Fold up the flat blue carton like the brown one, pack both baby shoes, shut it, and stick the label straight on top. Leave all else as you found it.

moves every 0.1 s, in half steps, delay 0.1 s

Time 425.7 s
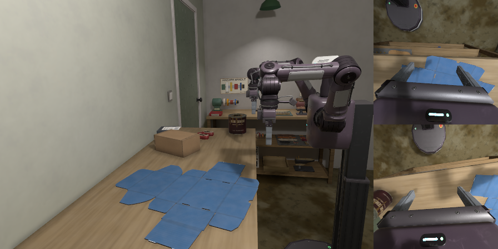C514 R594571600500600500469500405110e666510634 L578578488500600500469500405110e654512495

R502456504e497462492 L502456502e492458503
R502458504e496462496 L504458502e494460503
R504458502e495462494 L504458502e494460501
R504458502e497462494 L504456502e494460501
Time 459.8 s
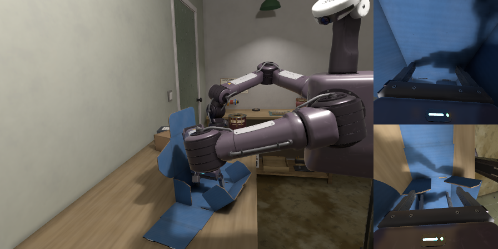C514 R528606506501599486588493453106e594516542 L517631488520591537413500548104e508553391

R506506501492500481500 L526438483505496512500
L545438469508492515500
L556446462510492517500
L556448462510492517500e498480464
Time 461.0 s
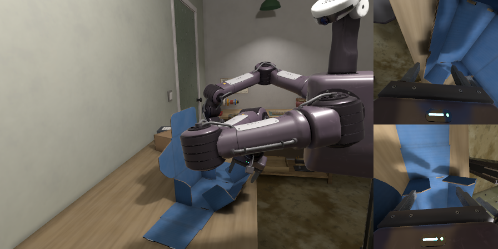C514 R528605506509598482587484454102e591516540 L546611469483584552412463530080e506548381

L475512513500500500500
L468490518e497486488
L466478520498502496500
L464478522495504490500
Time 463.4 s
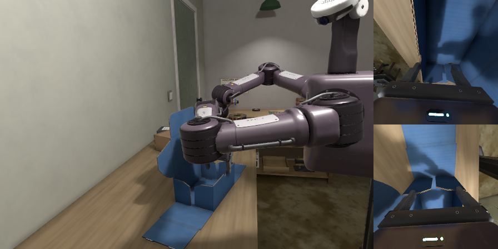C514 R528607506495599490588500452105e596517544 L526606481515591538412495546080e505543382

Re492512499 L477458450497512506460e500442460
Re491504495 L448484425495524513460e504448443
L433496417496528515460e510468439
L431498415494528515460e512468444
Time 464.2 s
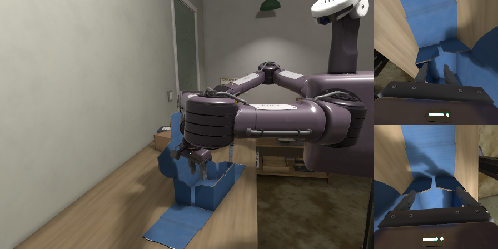C514 R529607505495599490588499452105e596516543 L501600448509596527437484576040e510528358

L439518420490540523500
L446534425489550527500
L450542429489554529500
L453544433489554529500
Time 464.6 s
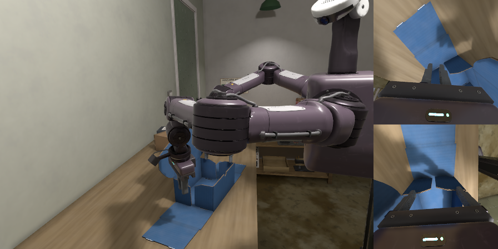C514 R529607505495599490588499452105e596516543 L487606431498598519471481594003e513528349

L453546433489554529500
L453544435489554529500
L455544434489554529500
L455544434489554529500
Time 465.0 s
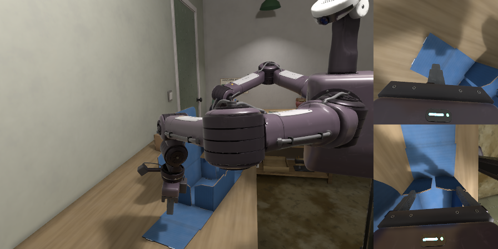C514 R529607505495599490588499452105e596516543 L477616416483597515515488598000e518532340

L453542435489554529500
L455542440491550529500
L476544466494532519500
L495546494
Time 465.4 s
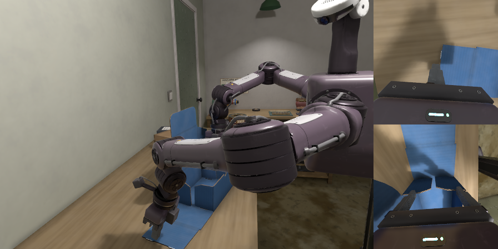C514 R529607505495599490588499452105e596516543 L468625404471594516547499588000e523535333

L503534510
L507520513e485498514
L510510515
L510500517
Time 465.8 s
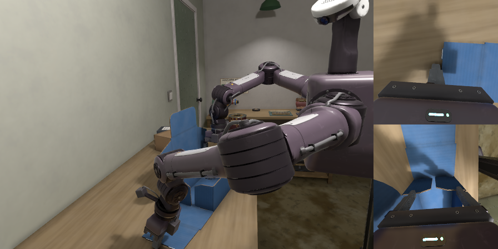C514 R528607505495599490588499452105e596516543 L468632405470594516549501587000e522536334

L510498515
L505492512
L505476512
L507458513
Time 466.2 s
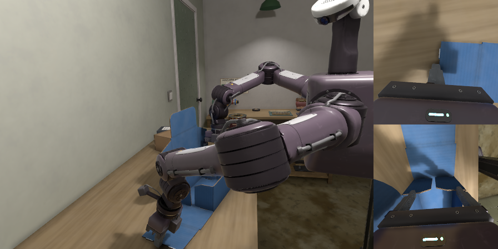C514 R528607505495599490588499452105e596516543 L469631407470594516548501587000e521536335

L510446519
L513440525
L518440532
L516450533
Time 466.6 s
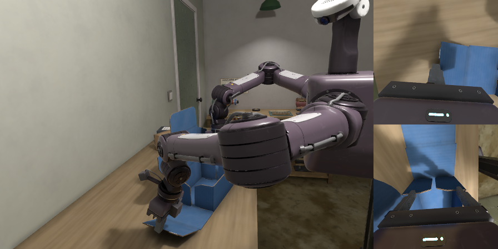C514 R528607505495599490588499452105e596516543 L471617410470594516548501587000e522533335

L503482506
L485520475
L480558466
L485578471
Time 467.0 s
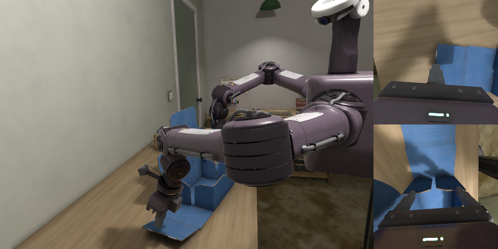C514 R528607505495599490588499452105e596516543 L469621407470594516549500587000e523534333

L492554483
hold
L502498502
hold
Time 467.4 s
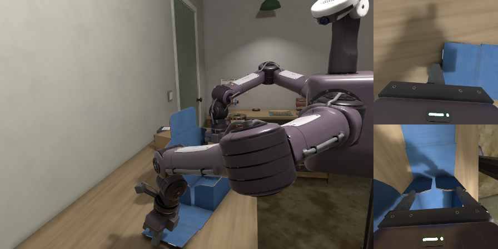C514 R528607505495599490588499452105e596516543 L468628405470594517549500587000e523536333

hold
hold
L500500504
L501500506
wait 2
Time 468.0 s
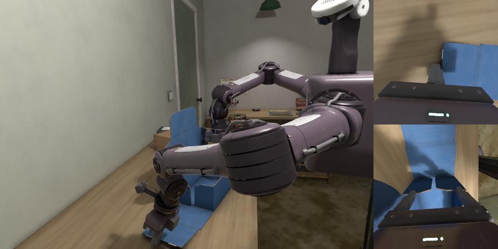C514 R528607505495599490588499452105e596516543 L468628405470594517549500587000e523536333

L502498502
hold
L500506504e495496509
L501518506e489500511
L503520510e487502513
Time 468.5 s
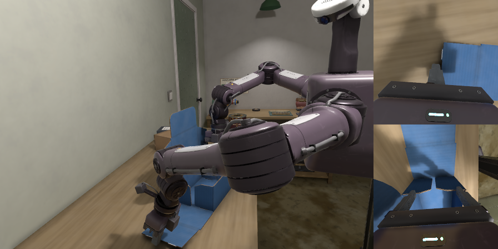C514 R528607505495599490588499452105e596516543 L468630406470594517549500587000e522536334

L507510513
L510486515508500495500
L510460517521500488500
L512438523532502482500
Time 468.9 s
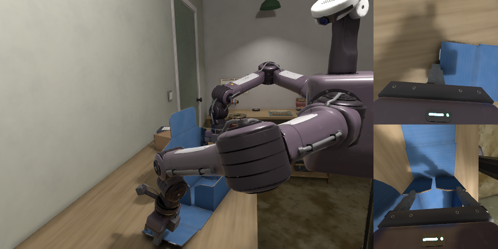C514 R528607505495599490588499452105e596516543 L469629408473594520548495587000e522536334

L517426530534502482500
L522422538532500482500
L525424546534500482500
L527430547534500482540
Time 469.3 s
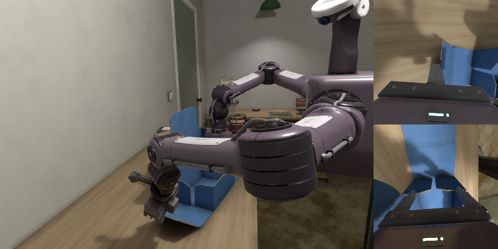C514 R528607505495599490588499452105e596516543 L473611415487587547546464581000e529535327

L527436549534500482540
L527448549527500485540
L527458547515500490540
L527470549510500495540
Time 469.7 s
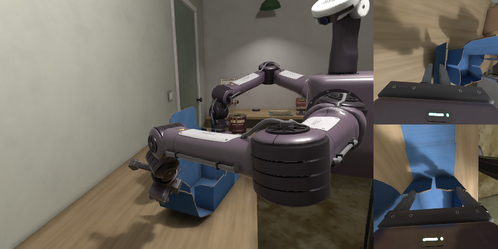C514 R528607505495599490588499452105e596516543 L479599425496578562540444572030e531535325

L530478553508500495540
L530488555508502495540e484490518
L532500557508502495540
L532510559508500497536
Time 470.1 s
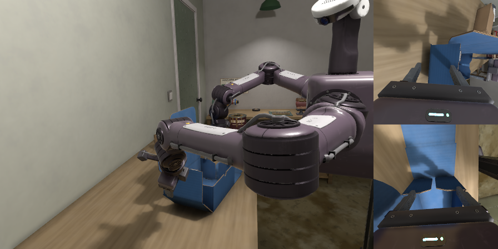C514 R528607505495599490588499452105e596516543 L485596435499574567539439569081e529534327

L532524559508500497500
L534530559506500497500
L534534559
L527526545
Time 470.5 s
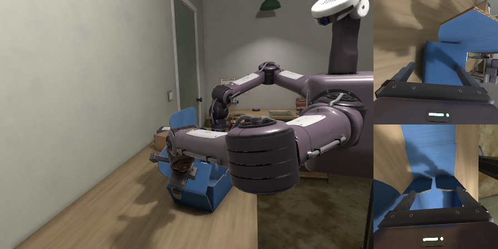C514 R528607505495599490588499452105e596516543 L492602448500571570537434566110e524535332

L514512523
hold
hold
L514506515487500507460
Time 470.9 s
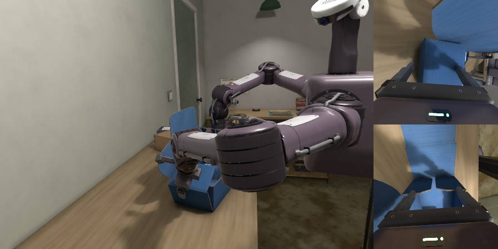C514 R528607505495599490588499452105e596516543 L494604453500571570537434566110e521536335

L527514529473500515500
L526522533468502518500
L517530526466502518500
L510530515466500520500
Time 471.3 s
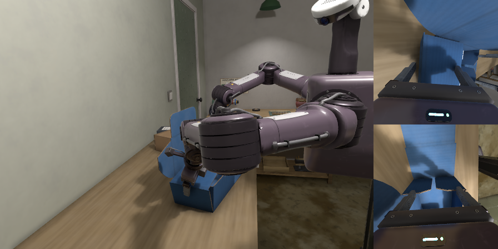C514 R528607505495599490588499452105e596516543 L499609458491584553544456578086e512533349

L503526506466500520500e469476584
L500526498466500518500e475474583
L497530492467500516466e482478576
L493528489471500511500e487488570
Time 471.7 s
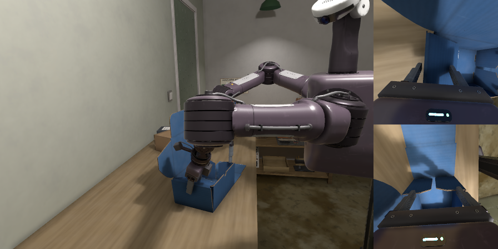C514 R528607505495599489588500452104e596516543 L499612459478592533549481585059e507527366

L490530485475500507500
L486532481474500505500
L484534480474500503500
L486536481475500493500
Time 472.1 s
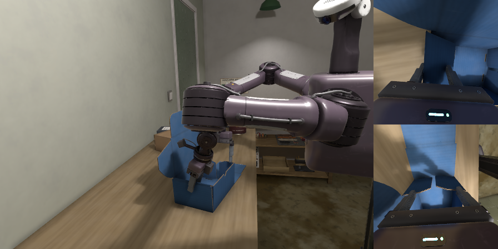C514 R529607506494599489587500451105e596516543 L499614459475594521549494587048e506525374

L491524493482500484500
L500508498491500487500
hold
L502500498
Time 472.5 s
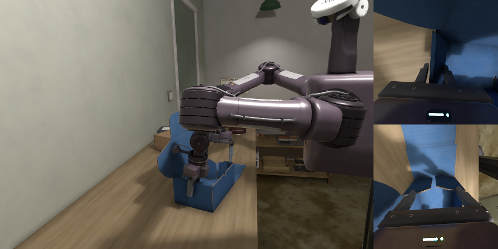C514 R528607506495599490587500451105e596516543 L498619457483598510549500587036e506526381

hold
R500500498500500500500
hold
hold
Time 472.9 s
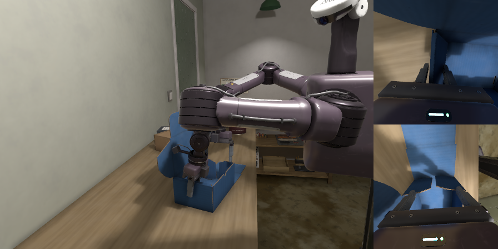C514 R528607506495599490587500451105e596516543 L497619457483598510549500587036e506526381

hold
hold
R504510500 L503504494498500496500
R504516500 L505510491495500492500
R506518499 L505518493
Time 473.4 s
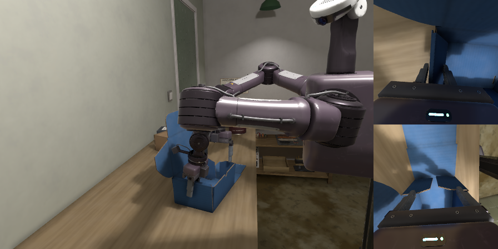C514 R528607506494599490587500451105e596516544 L497619457484598509549500587036e506526381

L502524498
L500522500
L500514500
L500506500
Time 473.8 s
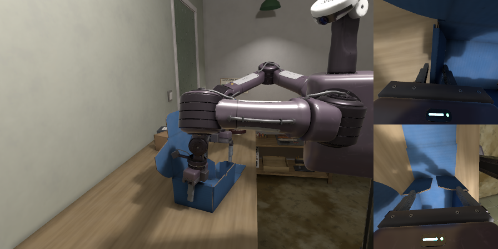C514 R528607506494599489587500451105e596516544 L498624456486599508549500587036e506529382

hold
L500500500500500500464
hold
L500500498
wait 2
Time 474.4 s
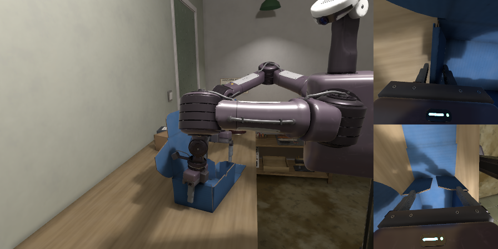C514 R528607506494599489587500451105e596516544 L498624456486599508549500587035e506529382

hold
hold
hold
hold
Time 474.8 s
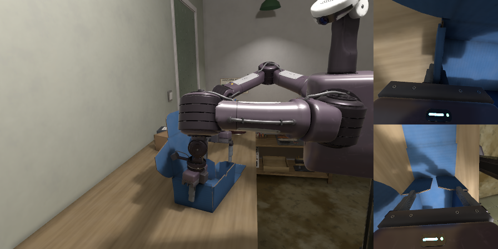C514 R528607506494599490587500451104e596516544 L497624455486599508549500587009e506529382

L502498504
L502496502
L500496500
L500496498
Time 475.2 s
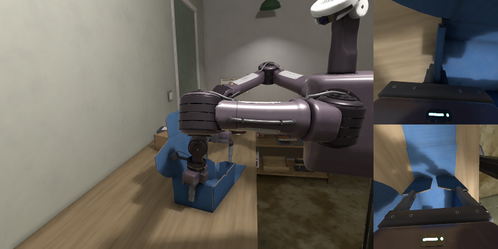C514 R528607506494599489587500451104e596516544 L497624455486599507549501587009e506529382

L500496496
hold
hold
hold
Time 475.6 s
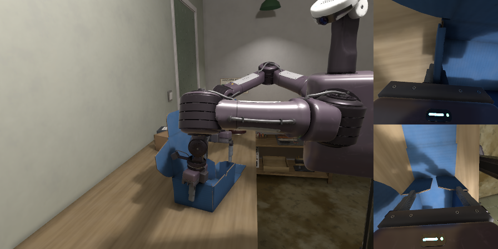C514 R528607506494599489587500451104e596516544 L497624455486599507549501587009e506529382

L500504496502500498505
L500508496
L500512496
L500518496
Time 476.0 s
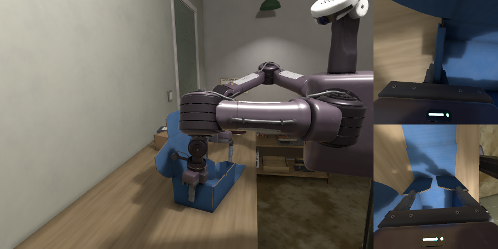C514 R528607506494599489587500451105e596516544 L497624455486599508549500587010e506529381

R504518500 L500526496
L500532496
L500534496500500500500
L500532496500500498505
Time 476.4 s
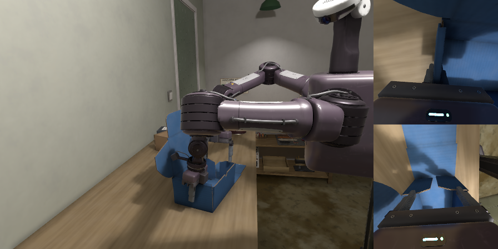C514 R528607506494599489587500451105e596516543 L497625455486599508549500587010e506529382

hold
hold
hold
hold
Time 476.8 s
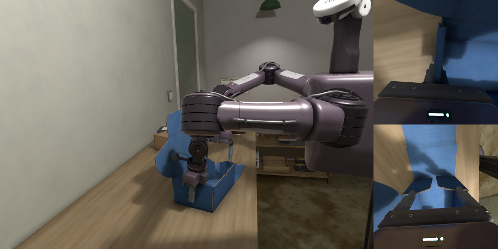C514 R528607506494599489587500451105e596516543 L497625455485599508549500587010e506530382

hold
hold
hold
L500528496
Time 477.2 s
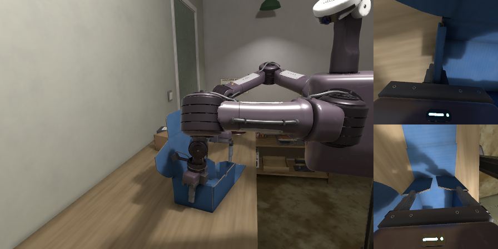C514 R528607506494599489587500451105e596516543 L497625455485599508549500587010e506530382

hold
hold
L500514496500500498490
L500500496
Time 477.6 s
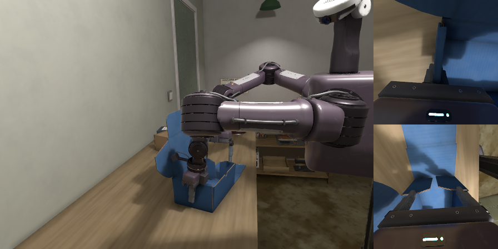C514 R528607506494599489587500451105e596516543 L497625455486599508549500587010e506530381

L500490496
L500484496
L502486496
hold
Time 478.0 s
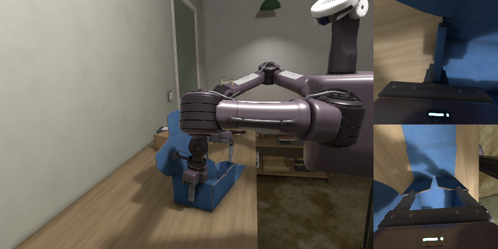C514 R528607506494599489587500451105e596516544 L497623455484599506549502587010e506529382

hold
hold
hold
hold
L500504496504500496505
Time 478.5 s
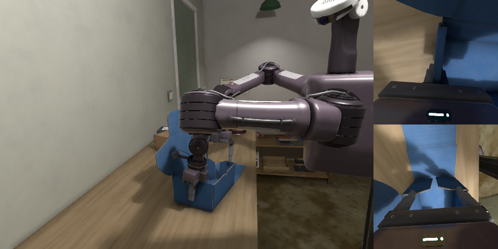C514 R528607506494599489587500451105e596516544 L497623455484599506549502587010e506529382

L500512496
L500516496
L502516496
L502520496
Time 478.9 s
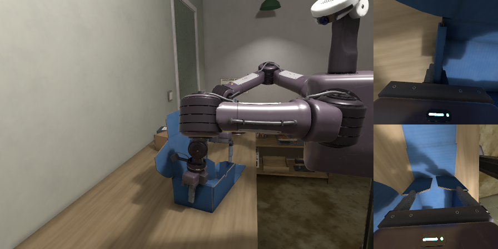C514 R528607505494599489587500451105e596516543 L497625455486599508549500587010e506530381

L502528496
L502530496
hold
hold
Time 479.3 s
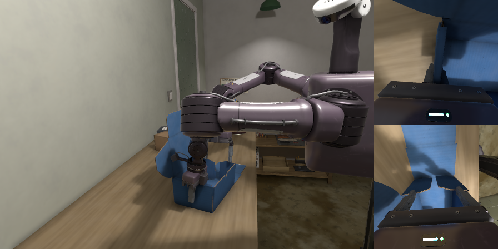C514 R528607505494599489587500451105e596516543 L497625455486599508549500587010e505530381

hold
hold
hold
hold
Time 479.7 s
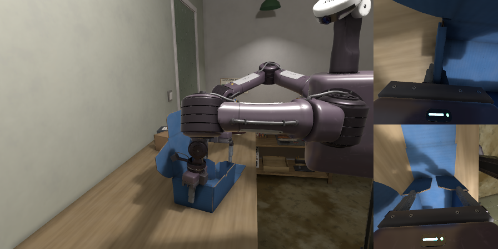C514 R528607505495599489587499451105e596516543 L497625455486599508549500587010e505530381

L502514498500500498490
L502500498
L502490498
L502482498
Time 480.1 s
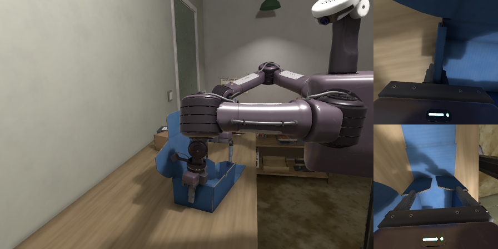C514 R528607506495599489587499451104e596516543 L497625455485599508549500587010e506530381

hold
L502492498
hold
hold
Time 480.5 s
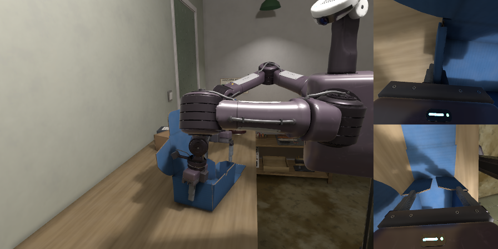C514 R528607506495599489587499451104e596516544 L497623455484599506549502587010e506529382

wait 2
L502502496504500496505e500500496
L502510496e500504498
L500516496e500506496
L502518498
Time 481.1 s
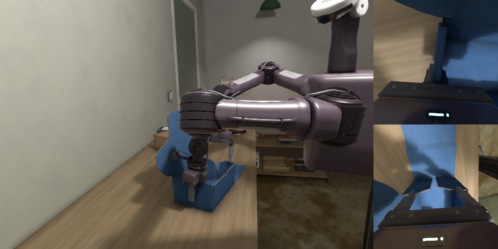C514 R528607505495599489587499451104e596516543 L497625455486599508549500587010e506529381

L502522498
L502530498
L502532496
hold
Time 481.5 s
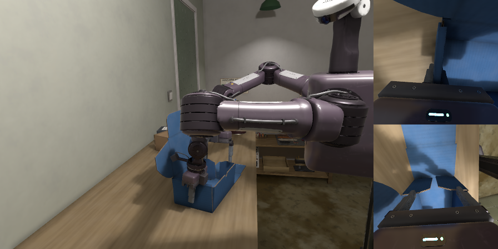C514 R528607505495599489587500451105e596516543 L497625455486599508549500587010e506530381

hold
L502532498
L502532498500502498505
hold
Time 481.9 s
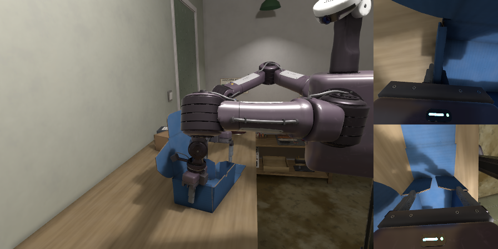C514 R528607505495599489587499451105e595516543 L497625455486599508548500588010e505530382

hold
L502514498498500498490
L502498498
L502488498
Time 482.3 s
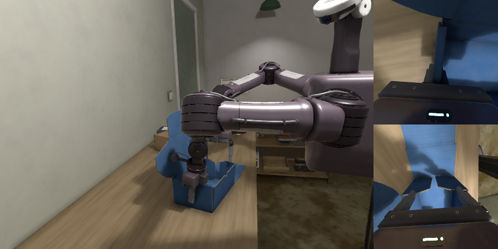C514 R528607505495599489587499451105e596516543 L497626455486599508549500587010e506530382

L502482498
L502484498
hold
hold
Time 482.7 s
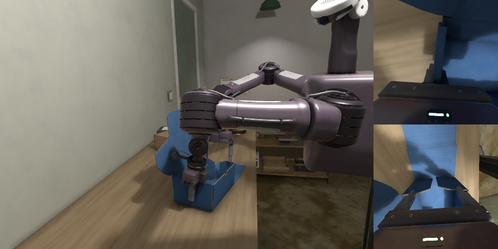C514 R528607506494599489587500451104e596516544 L497623455484599506549503587010e506528382

L502496498506500495500
hold
hold
L502502498504500496505
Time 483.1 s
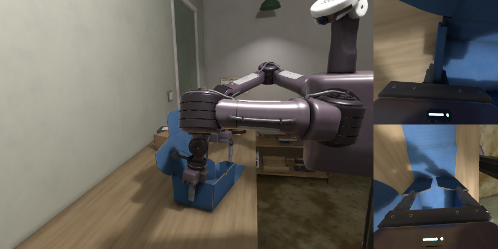C514 R528607506494599490587500451104e596516544 L497624455484599506549502587010e506528382

L502510498
L502514498
L502516498
L502522498
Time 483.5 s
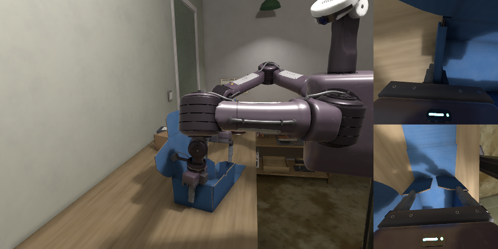C514 R528607506494599490587500451105e596516543 L497625455486599508549500587010e506530381

L502532498
L502534498
L502534498500500498505
hold
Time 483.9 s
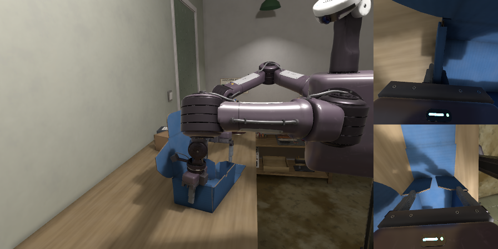C514 R528607505495599489587499451105e595516543 L497626455486599508549500587011e505530382

hold
L502526498
R504512504 L502520498
R513488507 L502518498
R523464510504496502460
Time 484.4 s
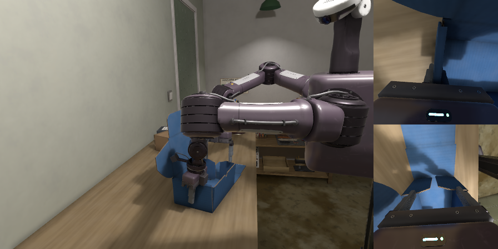C514 R529607506495599489587499451105e597516544 L497626455486599508549499587010e505530381

R526460519508476503460
R527478531515454504460
R524492540519444506500e522476502
R523498544519444506460e526478503
